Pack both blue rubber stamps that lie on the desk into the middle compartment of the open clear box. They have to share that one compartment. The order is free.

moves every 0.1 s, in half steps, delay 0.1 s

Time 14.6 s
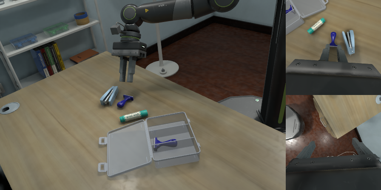C533 R464552534484594469406475476110e537535562 L469610435479581446415512552021e553554457

L491544469
L489542470
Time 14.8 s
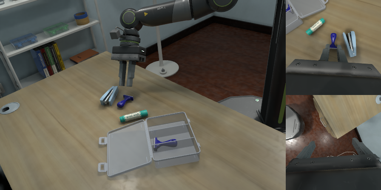C533 R464552534483594469406475476110e537535562 L468613432479581446415512552021e552554456

L491534476
L497520486
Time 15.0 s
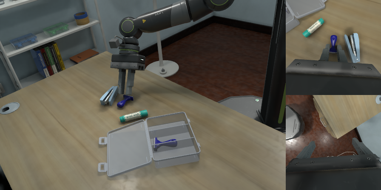C533 R464552534484594469406475476110e537535562 L467619429479581446415513552021e549552455

L502510495
L501502497
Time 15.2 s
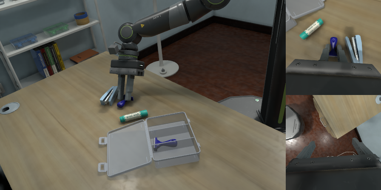C533 R464552534484594469406475476110e537535562 L466622427479581446415513552021e547551454

hold
hold
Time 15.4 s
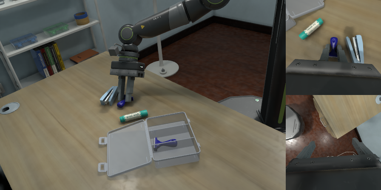C533 R464552534483594469406475476110e537535562 L466622426479581446415512552021e546551454

L501498502500500500497
L503498501498500501496
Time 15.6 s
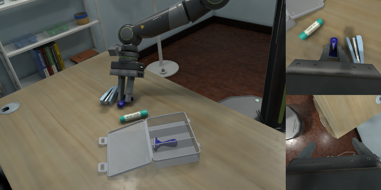C533 R464552534484594469406475476110e537535562 L466622426479581446415512552021e546551454

L503496501
hold
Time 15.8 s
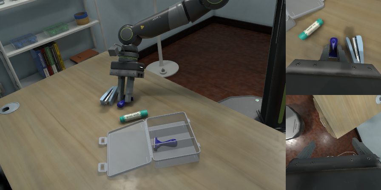C533 R464552534484594469406475476110e537535562 L466623426479581445415513552018e546551454

L503496503500500500497
hold
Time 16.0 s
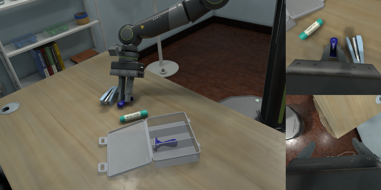C533 R464552534484594469406475476110e537535562 L466622426479581445415513552015e546551454

L503498501500500500497
hold
hold
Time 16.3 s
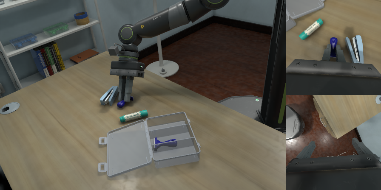C533 R464552534483594469406475476110e537535562 L466622426479581445415513552014e546551454

hold
L503490501
L504480501
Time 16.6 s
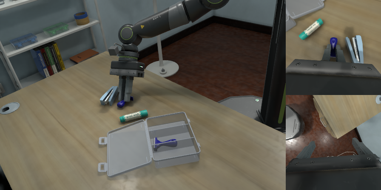C533 R464552534484594469406475476110e537535562 L466622426479581445415513552014e546551454

L507460495500502500500
L514442486500504500500
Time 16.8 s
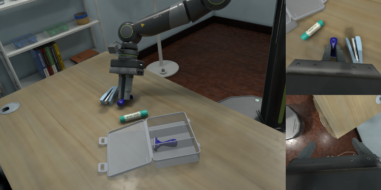C533 R464552534484594469406476476110e537535562 L466619426479581446416513552014e547551454

L532440460500518500500
L550448439500534500500
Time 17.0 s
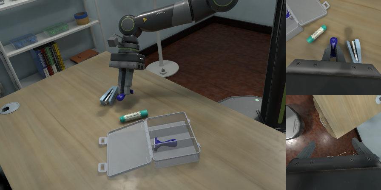C533 R464552534484594469406475476110e537535562 L468613424477581447417512555014e551553451

L559460427500548500500
L559474427500560500500
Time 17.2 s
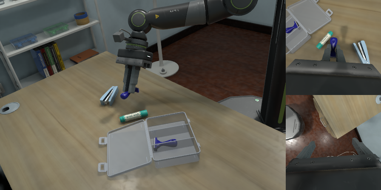C533 R464552534484594469406475476110e537535562 L474607416469581451427512567014e561555443

L559484429500564500500
L558490430500564500500
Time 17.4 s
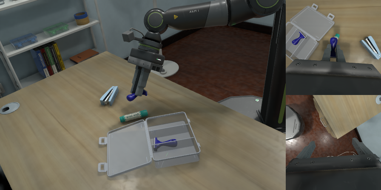C533 R465552534484594469406475476110e537535562 L480605408458582460445512582014e573553431

L558494430500564500500
L558498432501562502500
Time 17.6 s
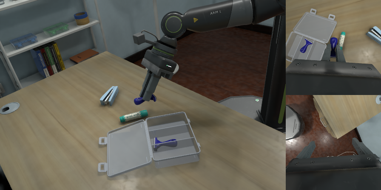C533 R464552534484594469406475476110e537535562 L486605400450582471467512593014e584548419

L555502435501556502500
L552506438500550500500
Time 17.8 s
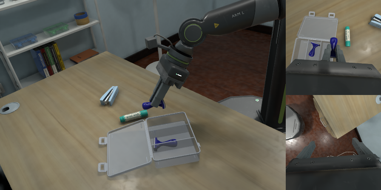C533 R464552534484594469406475476110e537535562 L492605393444582484489512599014e592540408

L551510441500540500500
L547516442500528500500
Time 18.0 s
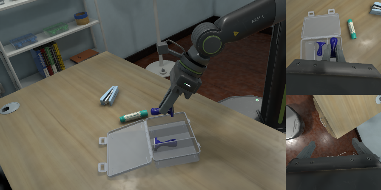C533 R464552534483594469406475476110e537535562 L498606386443582494507512599014e596534401

L537520457500516500500
L522518477
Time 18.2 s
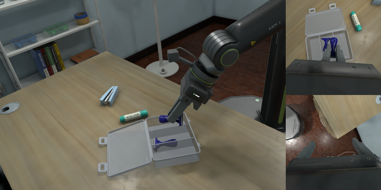C533 R464552534484594469406475476110e537535562 L503609378442582500516512598014e597529398

L511512494
L504504501
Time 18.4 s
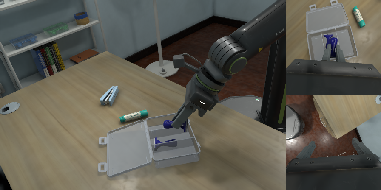C533 R464552534484594469406475476110e537535562 L504611377442582500517512598014e597530398

hold
hold
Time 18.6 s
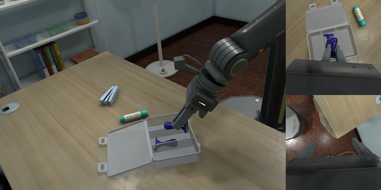C533 R464552534484594469406475476110e537535562 L504611377442582500517512598014e597530398

hold
L503500501500492500500
L502504499499484503500
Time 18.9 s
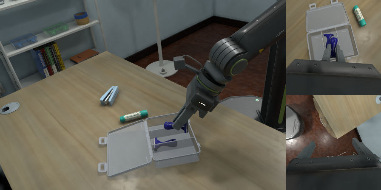C533 R464552534484594469406475476110e537535562 L504611377442582499514512598014e597530398

L504506499499478503500
L504504499500476500500
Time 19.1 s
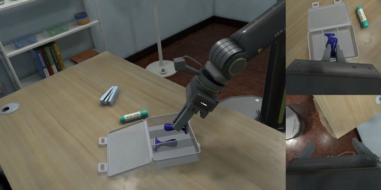C533 R464552534484594469406475476110e537535562 L504612377442581494506512599014e598532400

L504504499500480500500
L502506499498488501500
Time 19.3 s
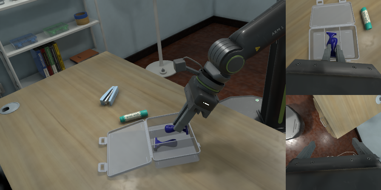C533 R464552534484594469406475476110e537535562 L505613376443581490500512599013e598532400

L501508502498494501500
L501508502
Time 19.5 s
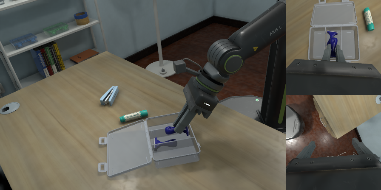C533 R464552534484594469406475476110e537535562 L505614376443581487496513599013e598533401

L503506501500500500500
L503506503
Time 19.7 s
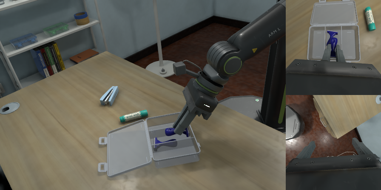C533 R464552534484594469406475476110e537535562 L505615376443581487496513599013e597534402

L503508503500506500500
L501508504500512500500
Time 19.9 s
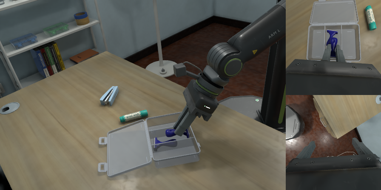C533 R464552534484594469406475476110e537535562 L505616376443581488496513599013e597535402

L502506506500516500500
L505506507500518500500
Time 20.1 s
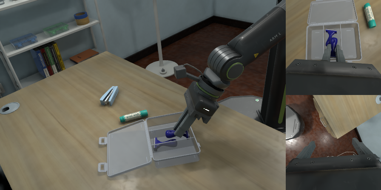C533 R464552534484594469406475476110e537535562 L505617376442581491502512599013e596535402

L504506505500516500500
L503506503500512500500
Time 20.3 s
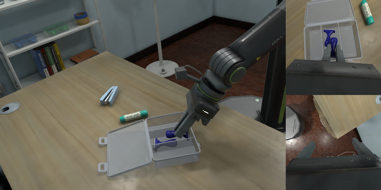C533 R464552534484594469406475476110e537535562 L505618377442581496510512599013e595535402

L503508503500506500500
L501508504
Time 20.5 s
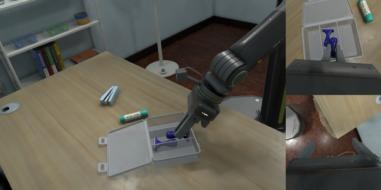C533 R464552534484594469406475476110e537535562 L505619377442581497512512598013e595535403

L501506502
L503506501500500500503
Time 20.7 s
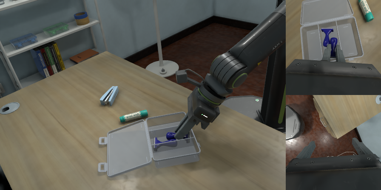C533 R464552534484594469406475476110e537535562 L505620377442581497512512598013e594536403

hold
hold
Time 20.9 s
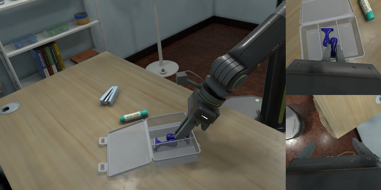C533 R464552534484594469406475476110e537535562 L505621377442581497513512598013e593536404

hold
hold
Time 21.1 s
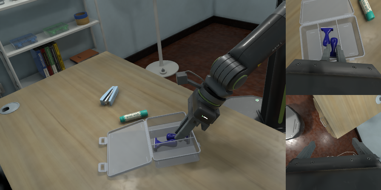C533 R464552534484594469406475476110e537535562 L505621377442581497513512598016e593536404

hold
L501492502
L501480502
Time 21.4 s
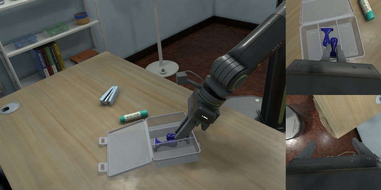C533 R464552534484594469406475476110e537535562 L505621377442581497513512598016e593536404

L503460501
L505440502498500501540
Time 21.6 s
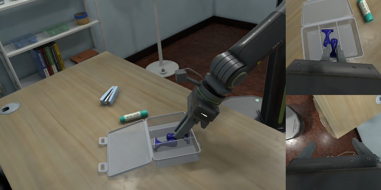C533 R464552534484594469406475476110e537535562 L505617377442581497513512598016e596534402

L514422514500500500540
L525412529500500500540
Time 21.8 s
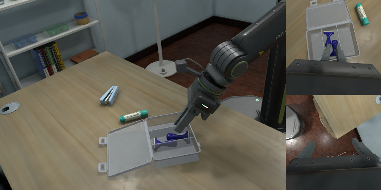C533 R464552534484594469406475476110e537535562 L505611378442581497512513598016e597532400

L540422545501500502540
L548436555501500502540
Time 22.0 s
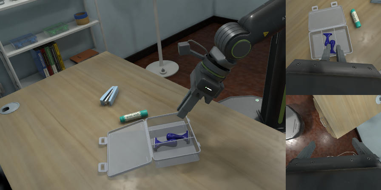C533 R464552534484594469406475476110e537535562 L509602381442581497512513598017e603525395

L541456549500502500540
L529474534500502500540
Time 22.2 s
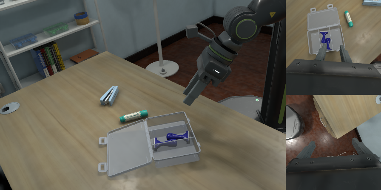C533 R464552534484594469406475476110e537535562 L514596387442581497512513598045e610518392

L515490518501500502540
L505496507501500502540
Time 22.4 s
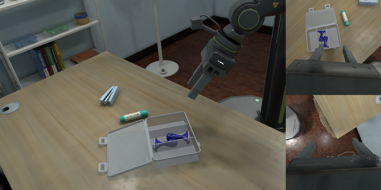C533 R464552534484594469406475476110e537535562 L517594390442581497513513598056e613514391

L503498503502500499540
L503498501500500500537
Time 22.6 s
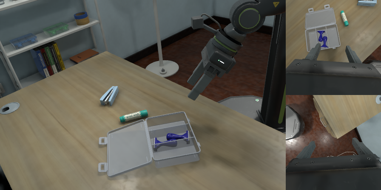C533 R464552534484594469406475476110e537535562 L517594390442581498513512598088e613514391

hold
L503498503500500500500
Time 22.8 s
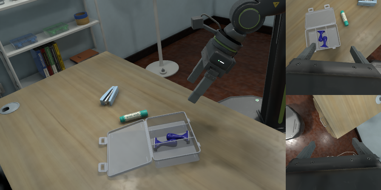C533 R464552534484594469406475476110e537535562 L517594390441581497513513598109e613514391

hold
hold
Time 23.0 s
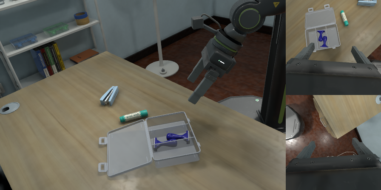C533 R464552534484594469406475476110e537535562 L517594390442581497513512598110e613514391

hold
hold
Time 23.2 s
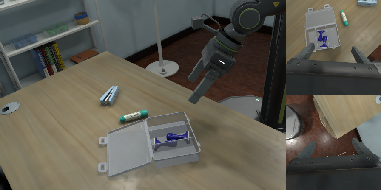C533 R464552534484594469406475476110e537535562 L517594390442581497513512598110e613514391

hold
hold
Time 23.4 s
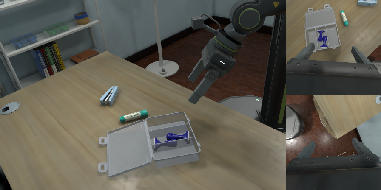C533 R464552534484594469406475476110e537535562 L517594390442581497513512598110e613514391

hold
hold
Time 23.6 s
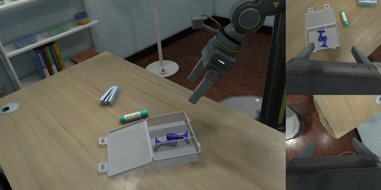C533 R464552534484594469406475476110e537535562 L517594390442581497513512598110e613514391

done
